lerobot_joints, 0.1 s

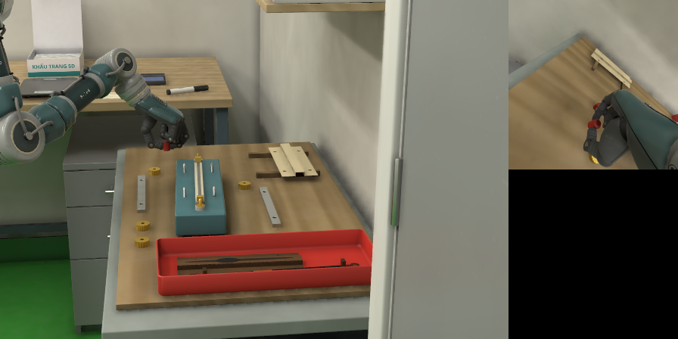R joints 10 14 -50 113 -12 -85 51, 418 28 49, 0 -1 -100, 100 0 0, 4, tips 18 33 106, 18 59 107, 7 45 63, -10 43 56, -22 42 51. Torso joints 792. Base. Camera 414 -1785 623, 10 94 -32, 99 -11 0
{"j1.pos": 9.5, "j2.pos": 14.4, "j3.pos": -49.8, "j4.pos": 113.2, "j5.pos": -12.4, "j6.pos": -85.0, "j7.pos": 50.9, "grip.pos": 4, "thumb_x.pos": 17.8, "thumb_y.pos": 33.3, "thumb_z.pos": 105.9, "index_x.pos": 18.3, "index_y.pos": 59.4, "index_z.pos": 107.4, "middle_x.pos": 6.7, "middle_y.pos": 44.7, "middle_z.pos": 62.6, "ring_x.pos": -10.0, "ring_y.pos": 43.3, "ring_z.pos": 55.8, "little_x.pos": -21.9, "little_y.pos": 41.8, "little_z.pos": 50.9, "t1.pos": 791.9, "forward.pos": 0.0, "left.pos": 0.0, "turn_left.pos": 0.0}

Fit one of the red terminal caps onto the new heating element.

{"j1.pos": 8.8, "j2.pos": 20.8, "j3.pos": -44.6, "j4.pos": 118.3, "j5.pos": -6.5, "j6.pos": -84.5, "j7.pos": 48.1, "grip.pos": 0, "thumb_x.pos": 17.8, "thumb_y.pos": 37.4, "thumb_z.pos": 103.5, "index_x.pos": 19.4, "index_y.pos": 53.4, "index_z.pos": 104.4, "middle_x.pos": 6.7, "middle_y.pos": 44.8, "middle_z.pos": 62.5, "ring_x.pos": -10.1, "ring_y.pos": 43.7, "ring_z.pos": 55.5, "little_x.pos": -21.5, "little_y.pos": 41.8, "little_z.pos": 51.1, "t1.pos": 792.0, "forward.pos": 0.1, "left.pos": 0.1, "turn_left.pos": 0.0}
